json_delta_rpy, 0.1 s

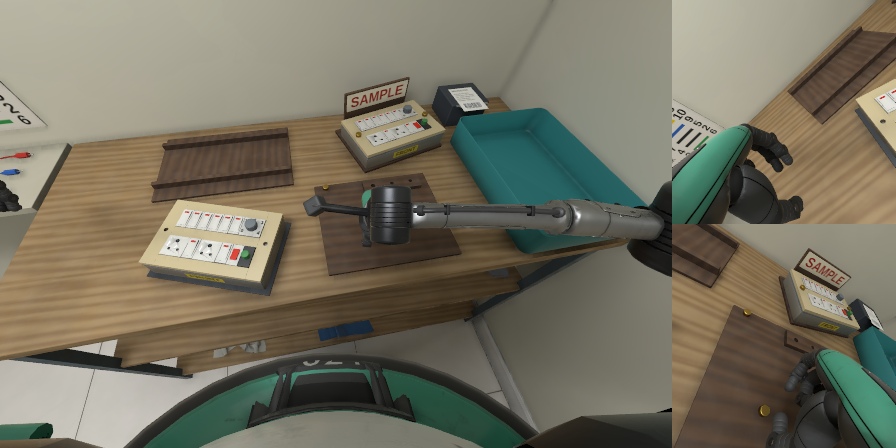R 397 -78 65, -2 2 -100, 98 -18 -2, 14, tips 17 26 107, 17 68 108, 6 43 74, -10 41 66, -22 39 60. L 357 520 193, 1 -1 -100, -100 1 -1, 36, tips 15 -21 125, 24 -73 125, 7 -72 125, -10 -41 66, -22 -39 60. Base. Head -2 53. Camera 110 -2 528, 55 -2 -84, -3 -100 0

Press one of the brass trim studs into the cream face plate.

{"right": {"position": {"x": -0.1, "y": -0.5, "z": -5.8}}}
